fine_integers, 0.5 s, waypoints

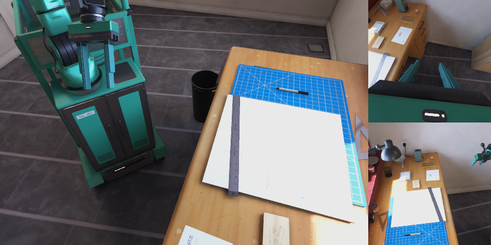R 646 -16 285, 56 -28 -78, -58 -80 -14, 64. Camera 1240 -35 714, -60 29 -74, 46 89 -2
64648,-1569,28483,27274,-9615,10123,6392

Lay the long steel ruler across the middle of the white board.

71492,15470,23942,30139,-10409,9112,6392
